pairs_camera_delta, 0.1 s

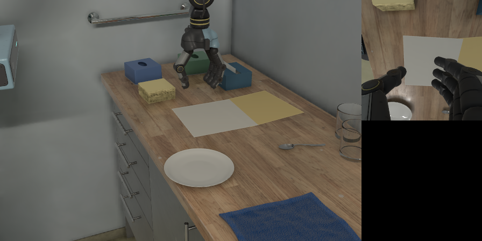R 61 -131 1399, 1 89 46, 94 -16 29, 62, tips 0 -48 176, 30 36 178, 0 36 178, -30 36 178. Camera 638, -2 -89 -45

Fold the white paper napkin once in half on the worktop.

position x=+0 y=-1 z=+0 rotation rx=-0.1 ry=-0.2 rz=-0.3 grip=-13 thumb thumb_x=+0 thumb_y=+12 thumb_z=+0 index index_x=+0 index_y=-3 index_z=+0 middle middle_x=+0 middle_y=-3 middle_z=+0 ring ring_x=+0 ring_y=-3 ring_z=+0
